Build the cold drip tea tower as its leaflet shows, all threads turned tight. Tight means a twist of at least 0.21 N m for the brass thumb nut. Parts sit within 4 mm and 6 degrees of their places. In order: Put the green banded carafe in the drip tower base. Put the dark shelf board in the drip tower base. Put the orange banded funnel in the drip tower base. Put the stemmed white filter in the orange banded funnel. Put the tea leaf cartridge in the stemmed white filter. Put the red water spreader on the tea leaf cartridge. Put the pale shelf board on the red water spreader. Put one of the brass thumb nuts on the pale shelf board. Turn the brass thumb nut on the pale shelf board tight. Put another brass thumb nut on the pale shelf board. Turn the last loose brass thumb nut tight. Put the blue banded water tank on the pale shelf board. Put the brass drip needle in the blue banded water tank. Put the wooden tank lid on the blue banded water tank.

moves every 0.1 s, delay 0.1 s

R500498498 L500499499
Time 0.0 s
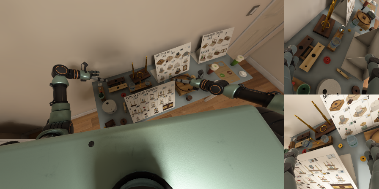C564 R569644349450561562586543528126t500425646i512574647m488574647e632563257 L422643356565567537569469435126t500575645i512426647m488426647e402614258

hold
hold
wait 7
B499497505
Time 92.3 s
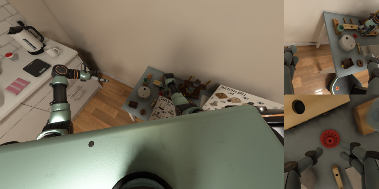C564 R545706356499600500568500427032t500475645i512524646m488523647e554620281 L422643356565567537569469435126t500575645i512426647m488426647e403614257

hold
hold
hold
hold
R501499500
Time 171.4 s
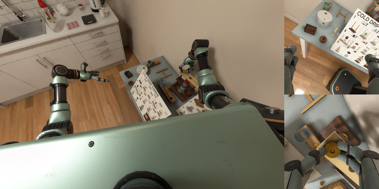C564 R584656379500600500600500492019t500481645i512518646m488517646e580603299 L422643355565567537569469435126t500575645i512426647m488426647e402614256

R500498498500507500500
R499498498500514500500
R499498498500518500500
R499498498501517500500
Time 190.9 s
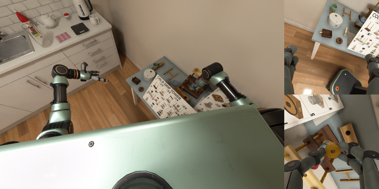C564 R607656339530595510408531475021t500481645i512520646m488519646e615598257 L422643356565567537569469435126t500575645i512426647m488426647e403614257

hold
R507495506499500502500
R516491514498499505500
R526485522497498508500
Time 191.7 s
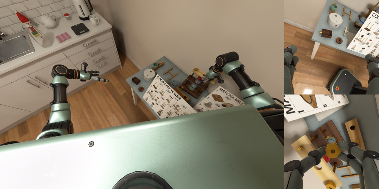C564 R620650352515599505406516470021t500481645i512520646m488519646e618591269 L422643356565567537569469435126t500575645i512426647m488426647e402614257

R532498528497498508500
R526503521498498506500
R520505514499499503500
R512503507499499501500
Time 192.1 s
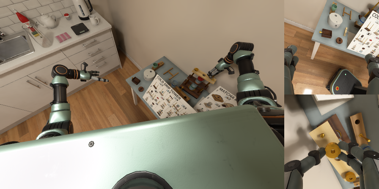C564 R635649364500600500406500467021t500481645i512520646m488519646e609589289 L422643356565567537569469435126t500575645i512426647m488426647e402614257

hold
hold
hold
hold
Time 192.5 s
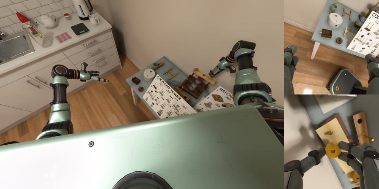C564 R637650366499600500406499466021t500481645i512520646m488519646e607588292 L422643356565567537569469435126t500575645i512426647m488426647e402614257

hold
R499499498
hold
hold
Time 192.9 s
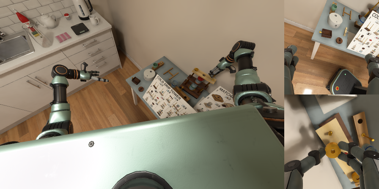C564 R637650365500600500406500466021t500481645i512520646m488519646e607588291 L422643356565567537569469435126t500575645i512426647m488426647e402614257

hold
R502500491
R506502485
R508503483
R507502486t500510497i500490497
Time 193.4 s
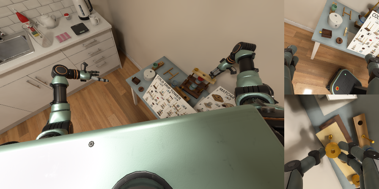C564 R639651362500600499406500466021t500481645i512520646m488519646e611589287 L422643356565567537569469435126t500575645i512426647m488426647e402614257

R503500491
hold
hold
hold
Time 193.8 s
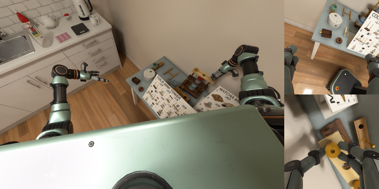C564 R640651360500600500406500466022t500481645i512520646m488518646e612589285 L421643356565567537569469435126t500575645i512426647m488426647e402614257

R499499498
R499500497
R500501497
R499502498
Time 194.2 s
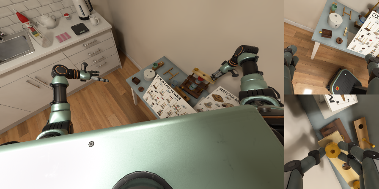C564 R640652359500600500406500466022t500481646i512520646m488518646e612589285 L422643356565567537569469435126t500575645i512426647m488426647e402614257

R499503499
R499503499
R499503499
R499504498
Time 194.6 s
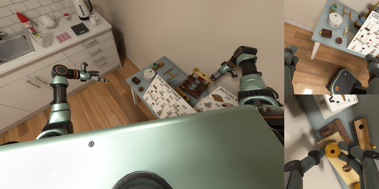C564 R640653359500600500406500466022t500481646i512520646m488518646e611589285 L422643356565567537569469435126t500575645i512426647m488426647e402614257

R499503498
R499501498
hold
hold
R499500498500524500500
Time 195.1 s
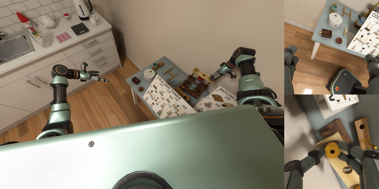C564 R640655359500600500406500466021t500480646i512519646m488518646e611590285 L422643356565567537569469435126t500575645i512426647m488426647e402614257

R499500497500548500500
R499500497500560500500
R499500497500560500500
R499500497500561500500
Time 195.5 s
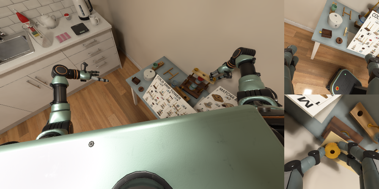C564 R640655359500600500402500519021t500480646i512519646m488518646e611590285 L422643356565567537569469435126t500575645i512426647m488426647e402614257

R498500498500562500500
R498500498500561500500
R498500498500562500500
R498500498501562500500
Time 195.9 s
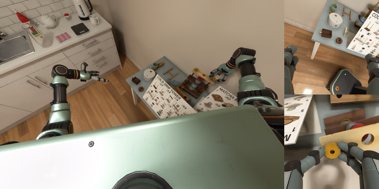C564 R640655359500600500449500586021t500480646i512519646m488518646e611590285 L422643356565567537569469435126t500575645i512426647m488426647e402614257

R497500499501562500500
R497500499500562500500
R498500499500560500500
R498500500500561500500
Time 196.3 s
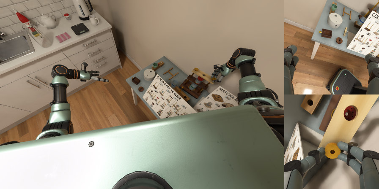C564 R639655359500600500543500590021t500480646i512519646m488518646e611590285 L422643356565567537569469435126t500575645i512426647m488426647e402614257

R498500500501561500500
R498500500501562500500
R498500500501561500500
R499500500500562500500
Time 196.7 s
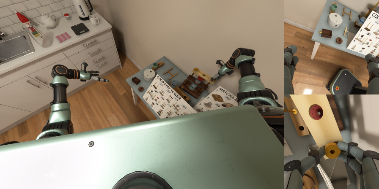C564 R639655359500600500593499537021t500480646i512519646m488518646e611590284 L422643356565567537569469435126t500575645i512426647m488426647e402614257

R499500500500561500500
R499500501500562500500
R500500500500562500500
R500500500501562500500
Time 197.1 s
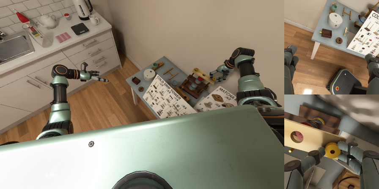C564 R639655359500600500583499444021t500481646i512519646m488518646e611590286 L422643356565567537569469435126t500575645i512426647m488426647e402614257

R500500500501561500500
R500500500500561500500
R500500499500557500500t500508497i500494498m500495499
R500500499500537500500t500503499i500498499m500498499
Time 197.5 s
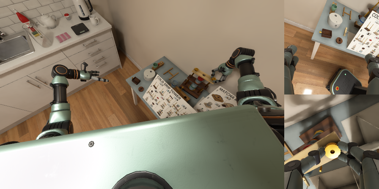C564 R639655360500600500522500402021t500481646i512519646m488518646e611590286 L422643356565567537569469435126t500575645i512426647m488426647e402614257

Rt500499500i500501500m500501500
R500500499500503500500t500498500i500502500m500502500
Rt500497500i500503500m500503500
Rt500496500i500504500m500504500
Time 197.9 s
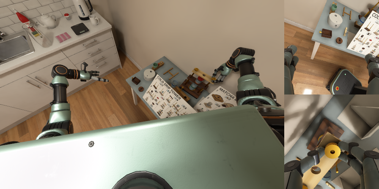C564 R640655360500600500489500401025t500479646i512521646m488520646e610590286 L422643356565567537569469435126t500575645i512426647m488426647e402614257

hold
Rt500497500i500501500
Ri500501500
Rm500501501
hold
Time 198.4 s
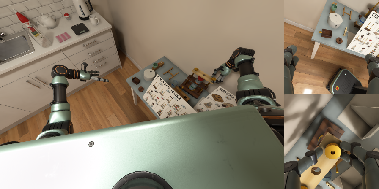C564 R640656360500600500489500401033t500474646i512525646m488524647e610590286 L422643356565567537569469435126t500575645i512426647m488426647e402614257

hold
R499498498500477500500
R498498498500454500500
R498498497500442500500
R498498497500442500500
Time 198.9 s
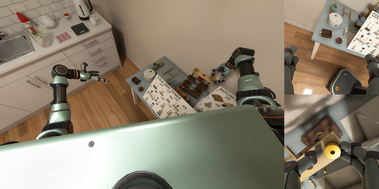C564 R639655360500600500530499405034t500474646i512525646m488525647e610590285 L422643356565567537569469435126t500575645i512426647m488426647e402614257

R499498497500441500500
R499499498500440500500
R500499498500440500500
R500498498500441500500
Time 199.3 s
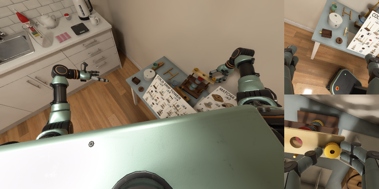C564 R639655359501600500591499458034t500474646i512525646m488525647e611590285 L422643356565567537569469435126t500575645i512426647m488426647e402614257

R500498497500440501500
R500498497500440501500
R500499498500441500500
R500499499501441500500
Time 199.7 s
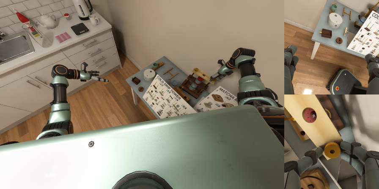C564 R639655359500600500591500541034t500474646i512525646m488525647e611590284 L422643356565567537569469435126t500575645i512426647m488426647e402614257

R500499499500441500500
R501498498500441500500
R500498499500441500500
R500498499500440500500
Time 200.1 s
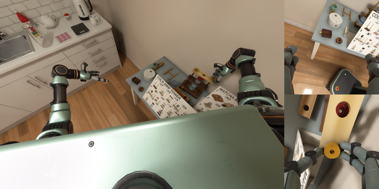C564 R640655359500600500522500598034t500474646i512525646m488525647e611590284 L422643356565567537569469435126t500575645i512426647m488426647e402614257

R499499499500440500500
R499499499500441500500
R499499499500441500500
R500498499500441500500
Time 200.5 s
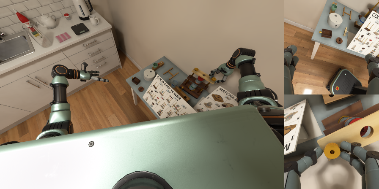C564 R640655359500600500450500587034t500474646i512525646m488525647e611590285 L422643356565567537569469435126t500575645i512426647m488426647e402614257

R500498499500441500500
R499498499500440500500
R498498499500441500500
R499499499501442500500
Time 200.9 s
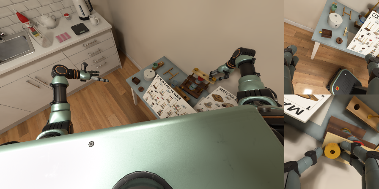C564 R640655359500600500402500520034t500474646i512525646m488525647e611590285 L422643356565567537569469435126t500575645i512426647m488426647e402614257

R499499499501441500500
R499498498500441500500t500505500i500497501m500495500
R499498499500442500500i500496501m500494500
R499499499500445500500t500506500i500496501m500494500
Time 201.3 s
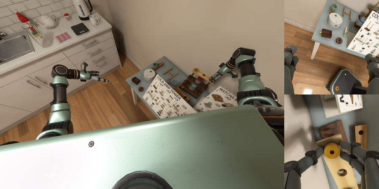C564 R640655359500600500420500441030t500476646i512524647m488522647e611590285 L422643356565567537569469435126t500575645i512426647m488426647e402614257

R499499499500465500500t500506500i500494500m500494500
R498498498500486500500t500501500i500494500m500499500
Ri500497499m500499499
R499499498t500505498i500497498m500495498
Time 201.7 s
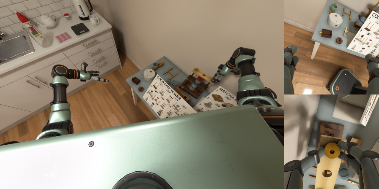C564 R640655359500600500451500413024t500478646i512519648m488519648e611590285 L422643356565567537569469435126t500575645i512426647m488426647e402614257

Rt500510497i500496498m500494498
hold
R499498498500504499500
R499498498500523499500m500494498
